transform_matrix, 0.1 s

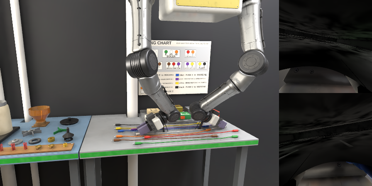R 60 -208 24, 5 -88 -48, 100 6 0, 17. L 43 239 25, -2 88 -47, -100 -2 -1, 17. Base. Camera -770 379 368, 97 -16 -19, -16 -99 0
right matrix: -0.029 0.998 0.053 0.060 0.477 0.061 -0.877 -0.208 -0.879 0.000 -0.478 0.024; gripper: 0.017
left matrix: 0.016 -1.000 -0.018 0.043 -0.469 -0.023 0.883 0.239 -0.883 -0.005 -0.469 0.025; gripper: 0.017
base: 0.000 0.000 0.000

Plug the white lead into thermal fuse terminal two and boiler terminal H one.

right matrix: -0.024 0.999 0.046 0.059 0.469 0.052 -0.882 -0.207 -0.883 0.000 -0.470 0.023; gripper: 0.000
left matrix: 0.018 -1.000 -0.019 0.044 -0.470 -0.025 0.882 0.240 -0.882 -0.007 -0.470 0.025; gripper: 0.000
